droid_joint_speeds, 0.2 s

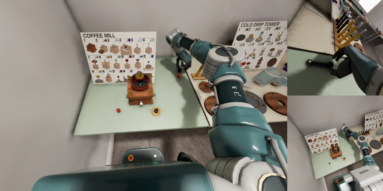R joints 88 25 -103 43 71 -105 131, 657 -318 46, 0 0 -100, -41 -91 0, 35, tips 15 22 124, 24 72 125, 6 71 125, -10 40 66, -22 39 60. Torso joints 570. Base. Camera 124 -8 518, 54 -3 -84, -7 -100 0

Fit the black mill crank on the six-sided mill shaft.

[0.00, 0.01, 0.00, 0.02, 0.00, 0.00, 0.01, 0.64, 0.000, 0.000, 0.000, 0.000, 0.000, 0.000, 0.000, 0.000, 0.000, 0.000, 0.000, 0.000, 0.000, 0.000, 0.000, 0.000, 0.000, 0.000, 0.00]
